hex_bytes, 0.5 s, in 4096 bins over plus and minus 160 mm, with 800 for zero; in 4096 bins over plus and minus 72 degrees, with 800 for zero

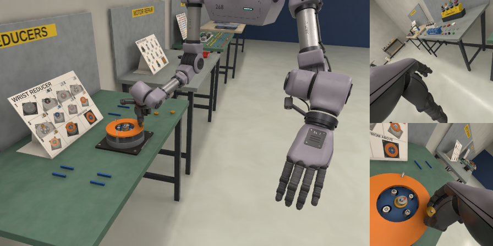R -199 597 1150, 0 100 0, -14 0 99, 23, tips 15 28 124, 22 66 126, 5 66 126, -12 42 56, -28 39 51. L 251 392 473, 0 100 0, 57 0 82, 96, tips 15 12 123, 26 -105 124, 5 -106 125, -16 -106 122, -40 -102 103. Base. Camera 692, 1 46 89, 100 -3 0

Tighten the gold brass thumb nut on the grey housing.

7F47F48028097FD1C4ABF8017CC80280282E8028008368037FF7F980D8007FB80D800800800800800800000800800800800800800800800800800800800800800800800800800
